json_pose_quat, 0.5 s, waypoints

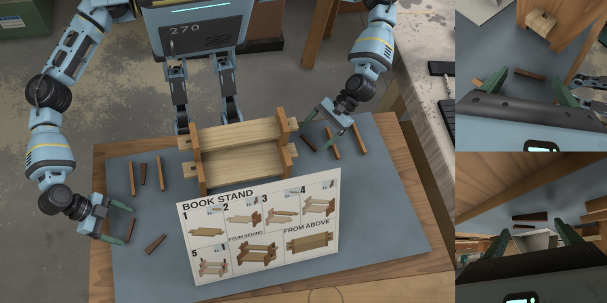R 631 -335 64, 27 68 -68, -95 31 -6, 91. L 453 301 63, 28 -66 -70, -90 -43 5, 91. Base. Camera 1063 -108 1227, -46 9 -88, 20 98 0
{"right": {"position": [0.631, -0.335, 0.064], "rotation": [0.341, -0.546, 0.736, 0.211], "gripper": 0.091}, "left": {"position": [0.453, 0.301, 0.063], "rotation": [0.226, 0.782, -0.486, 0.317], "gripper": 0.091}, "base": [0.000, 0.000, 0.000]}

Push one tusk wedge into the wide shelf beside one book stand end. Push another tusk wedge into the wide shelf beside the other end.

{"right": {"position": [0.625, -0.336, 0.082], "rotation": [0.317, -0.783, 0.527, 0.098]}, "left": {"position": [0.466, 0.309, 0.091], "rotation": [0.177, 0.930, -0.285, 0.152]}}
